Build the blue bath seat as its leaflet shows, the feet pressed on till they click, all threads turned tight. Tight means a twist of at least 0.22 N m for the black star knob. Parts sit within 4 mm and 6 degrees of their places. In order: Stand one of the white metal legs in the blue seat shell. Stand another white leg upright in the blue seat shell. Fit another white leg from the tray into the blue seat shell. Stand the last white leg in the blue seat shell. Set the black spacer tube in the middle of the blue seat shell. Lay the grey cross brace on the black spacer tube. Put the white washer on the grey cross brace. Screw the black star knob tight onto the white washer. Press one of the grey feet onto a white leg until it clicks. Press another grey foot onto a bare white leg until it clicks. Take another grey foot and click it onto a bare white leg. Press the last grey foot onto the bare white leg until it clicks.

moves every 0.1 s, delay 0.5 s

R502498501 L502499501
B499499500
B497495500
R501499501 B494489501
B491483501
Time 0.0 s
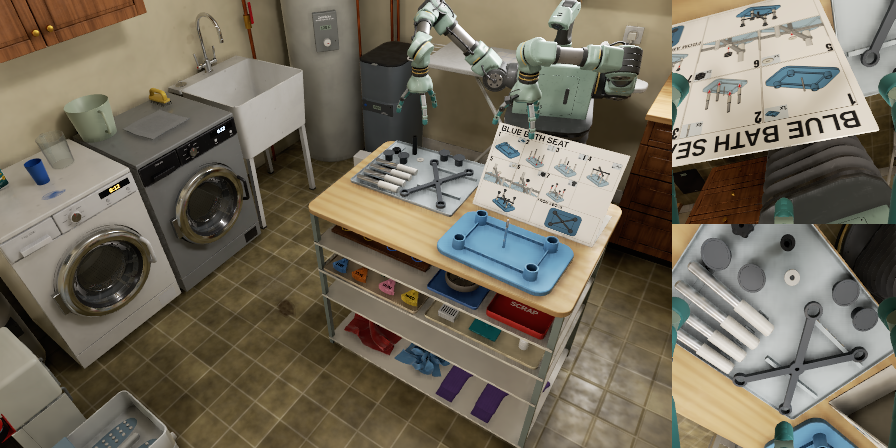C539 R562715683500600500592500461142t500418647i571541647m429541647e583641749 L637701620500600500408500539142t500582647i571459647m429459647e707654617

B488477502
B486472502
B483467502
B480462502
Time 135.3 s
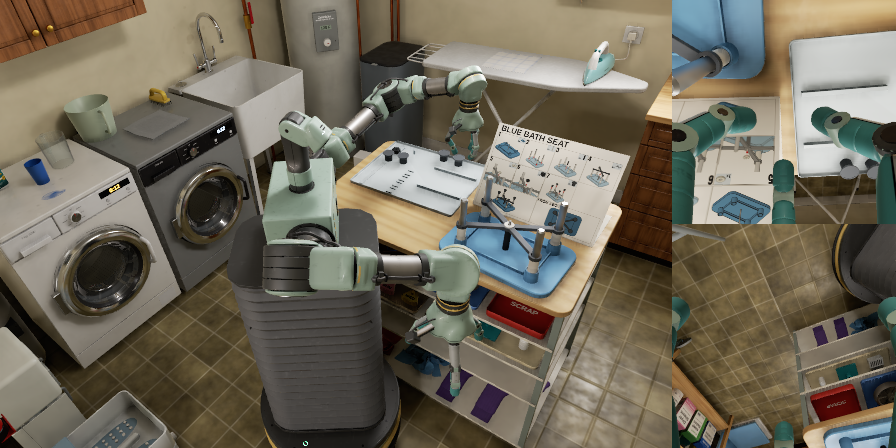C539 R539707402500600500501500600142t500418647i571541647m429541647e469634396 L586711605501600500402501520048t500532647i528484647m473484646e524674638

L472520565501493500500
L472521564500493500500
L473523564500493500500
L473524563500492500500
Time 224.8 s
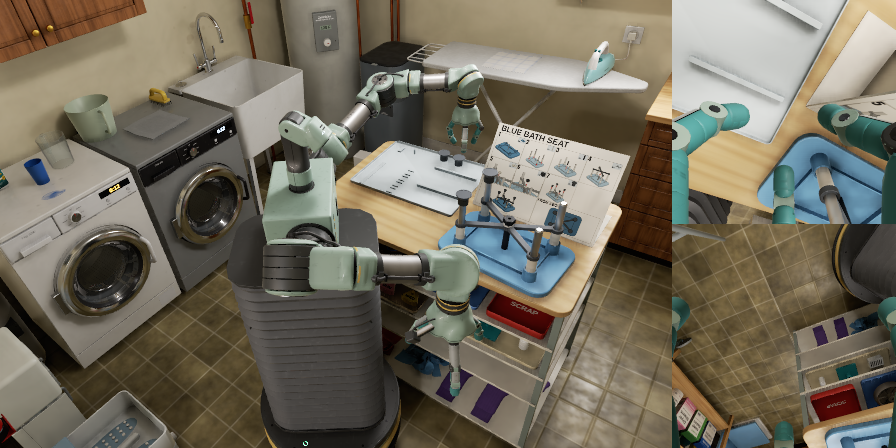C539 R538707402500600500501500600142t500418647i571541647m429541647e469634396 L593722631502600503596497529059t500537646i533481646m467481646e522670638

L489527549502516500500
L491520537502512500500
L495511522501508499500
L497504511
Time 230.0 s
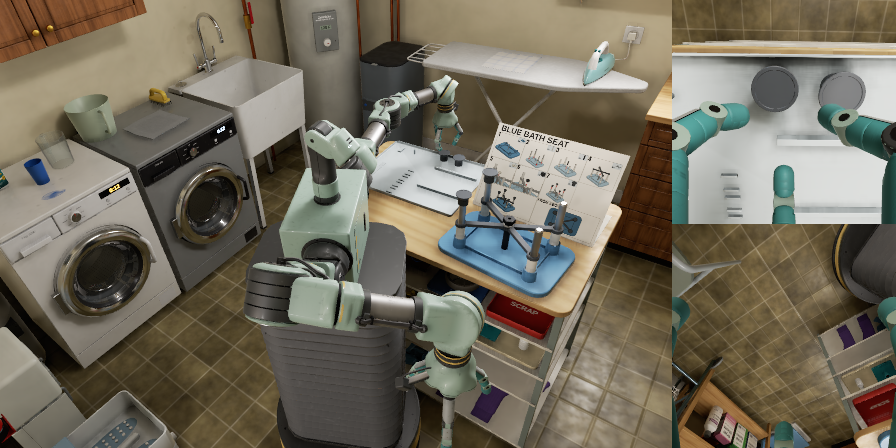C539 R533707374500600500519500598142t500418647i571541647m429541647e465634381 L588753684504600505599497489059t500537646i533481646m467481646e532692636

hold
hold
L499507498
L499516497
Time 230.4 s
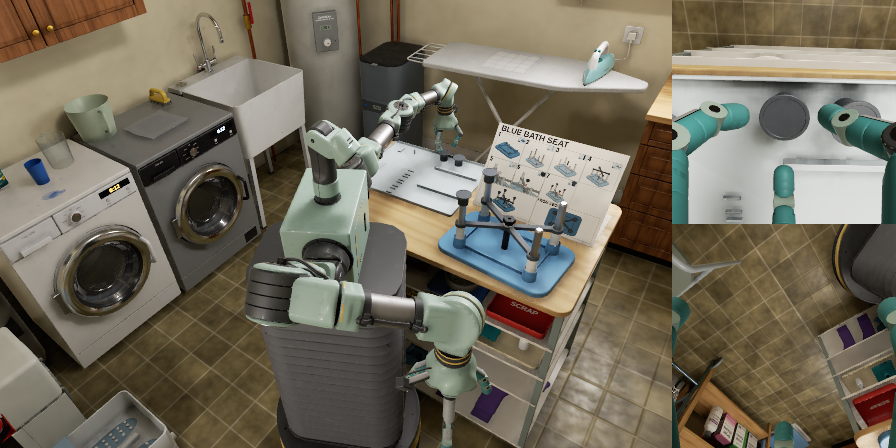C539 R533707374500600500519500598142t500418647i571541647m429541647e464634381 L588756687504600506599496490059t500537646i533481646m467481646e536693634

L499525497
L499528498
L499525499
L498520499
L498511499
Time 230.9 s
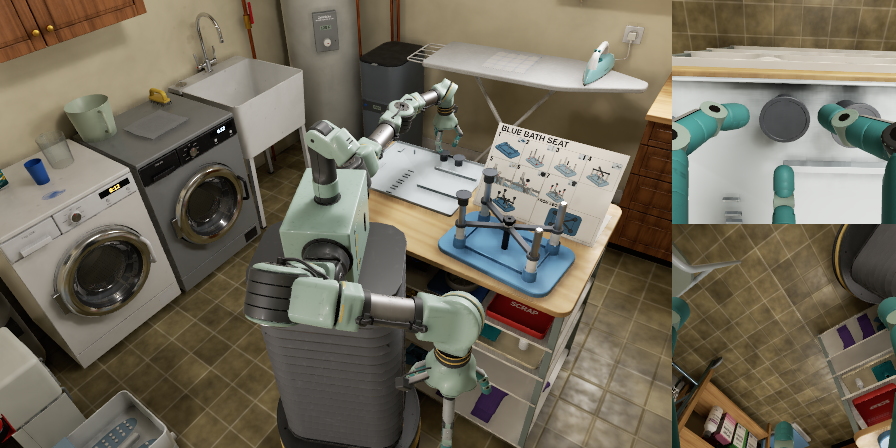C539 R533707374500600500519500598142t500418647i571541647m429541647e464634381 L589757687504600506599496490059t500537646i533481646m467481646e536694634

hold
L498500499
hold
hold
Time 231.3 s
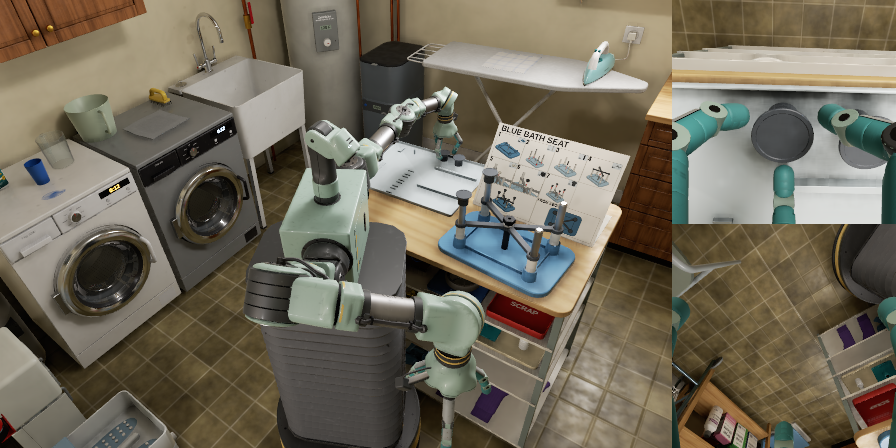C539 R533707374500600500519500598142t500418647i571541647m429541647e464634381 L589766687504600506599496490059t500537646i533481646m467481646e538698634

Lt500497500i497502500m503502500
Lt500496500i496502500
L499498499t500496500m503502500
Lt500496500i496502500m503502500
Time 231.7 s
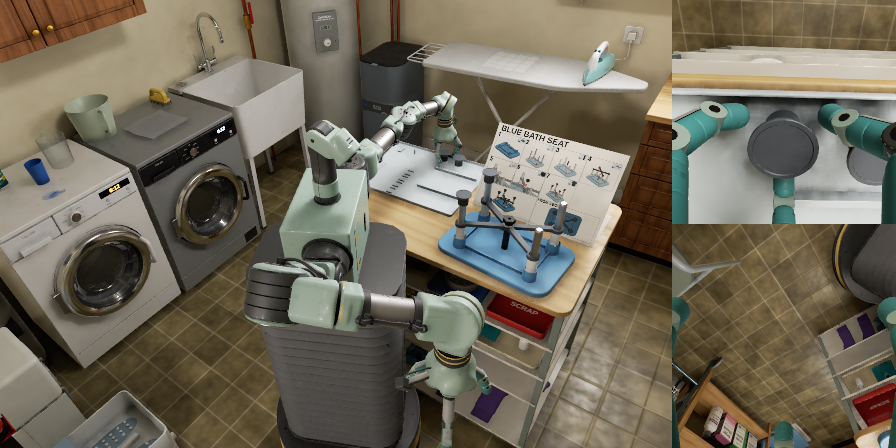C539 R533707374500600500519500598142t500418647i571541647m429541647e464634381 L589769687504600506599496490059t500537646i533481646m467481646e537699634

Lt500496500i496502500m503502500
Lt500496500i496502500m503502500
Lt500496500i496502500m503502500
Lt500496500i497502500m503502500
Lt500496500i497502500m503502500
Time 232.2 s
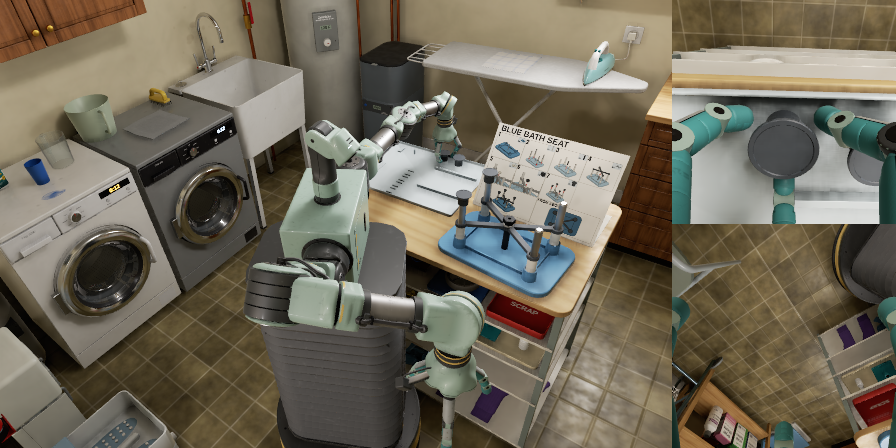C539 R533707374500600500519500598142t500418647i571541647m429541647e464634381 L589769687504600506599496490051t500533646i529483646m470483646e538699634

Lt500496500i497502500m503502500
Lt500496500i497502500m503501500
Lt500496500i497502500m503501500
Lt500496500i496502500m503502500
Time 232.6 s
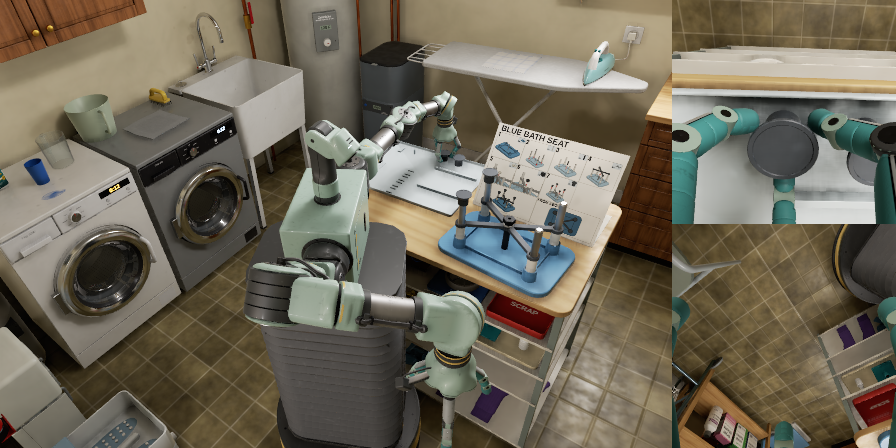C539 R533707374500600500519500598142t500418647i571541647m429541647e464634381 L589769687504600506599496490043t500528646i525485646m474485646e538699634

Lt500496500i496502500
Lt500501500i500501500m499500500
Lt500483491i478513487m522513488
Lt500466477i460523465m540523467
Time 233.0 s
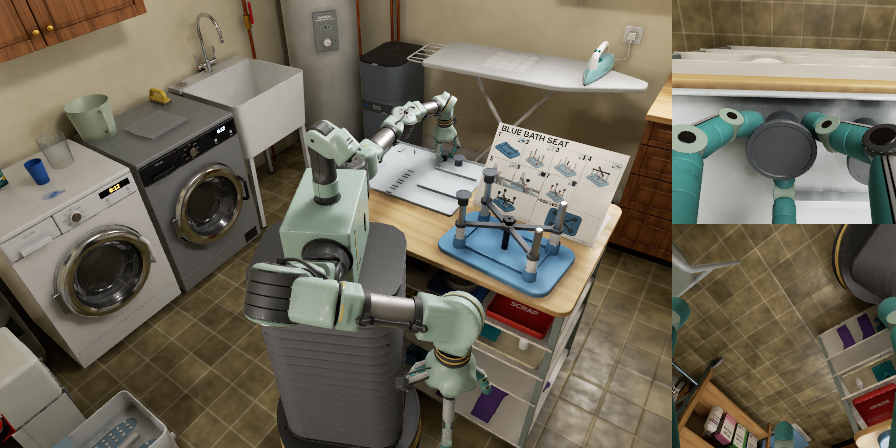C539 R533707374500600500519500598142t500418647i571541647m429541647e464634381 L589769687504600506599496490033t500523646i521488646m478487646e538699634

Lt500462472i457525456m544525458
L499496499m544524457
L499488499i458527456m545525456
L499478498t500464472i458527455m546525454
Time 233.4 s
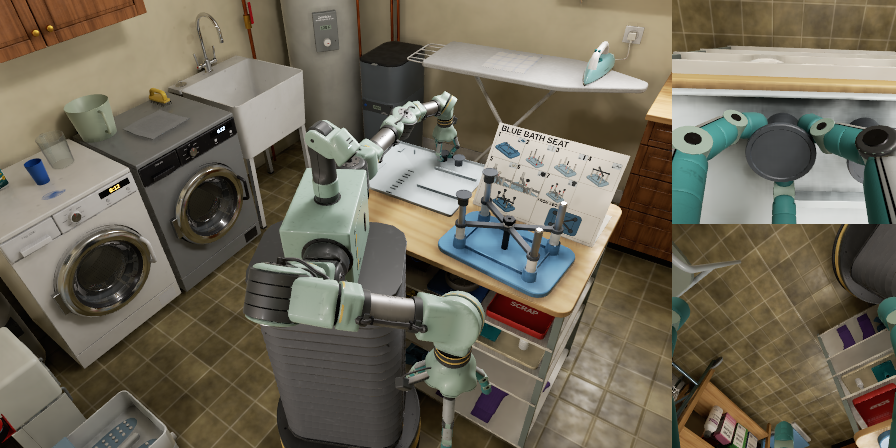C539 R533707374500600500519500598142t500418647i571541647m429541647e464634381 L589769687504600506599496490029t500521646i519489647m479488646e538699634

L499469497i458528454m546525453
L500464493t500463471i457528452m547525451
L504459485i457528451m547526450
L507455475500501500500t500462470i456528450m547526449
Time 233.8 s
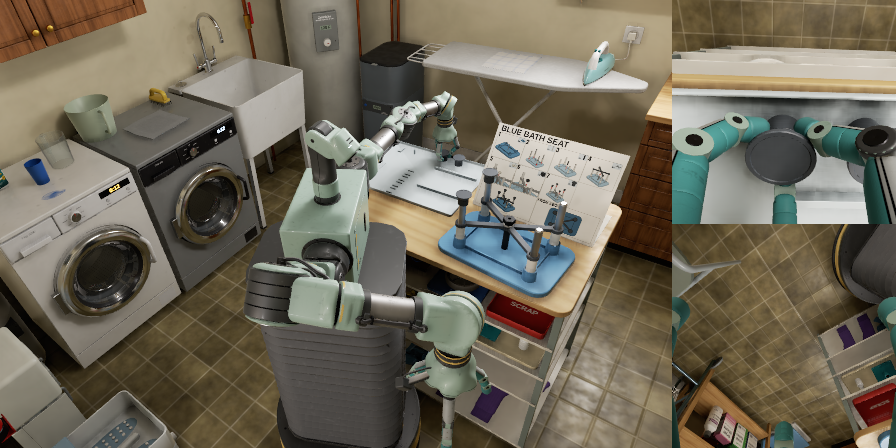C539 R533707374500600500519500598142t500418647i571541647m429541647e464634381 L589769687504600506599496490024t500517644i516488645m480489645e538699634

L511450466t500462469i456528449m548526448
L513446459
L514444455
L516445452
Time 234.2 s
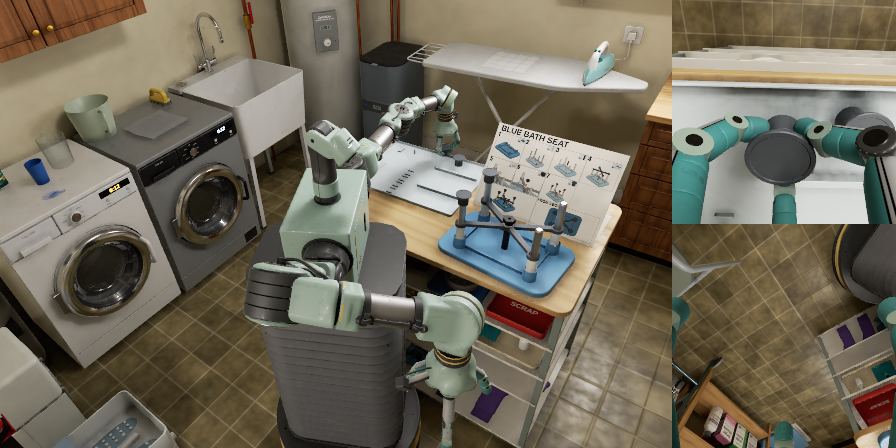C539 R533707374500600500519500598142t500418647i571541647m429541647e464634381 L589761687504600506599496490024t500517644i516489645m480489645e535695635

L517448449500501500500e505477494
L518451446e511475492
L518454444
L518457442
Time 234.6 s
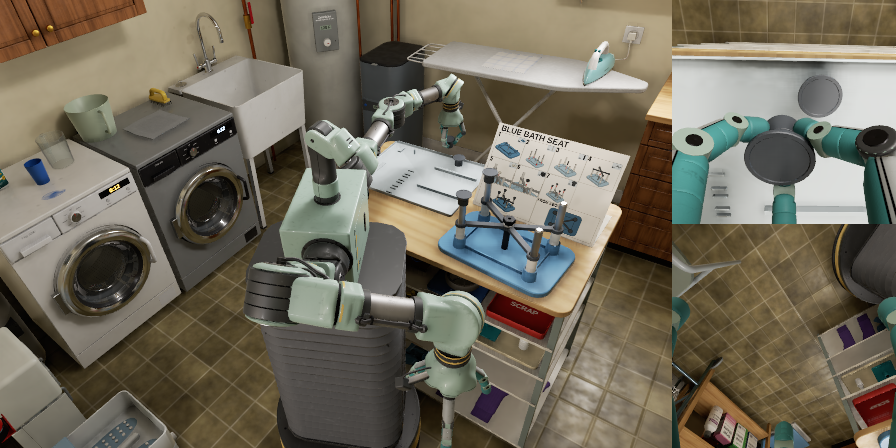C539 R533707374500600500519500598142t500418647i571541647m429541647e464634381 L593746678505600506599496489023t500516644i516488645m480489645e530690637

L519461439t500463471i456529449m548526447
L520465437500501500500
L521468436
L522472435
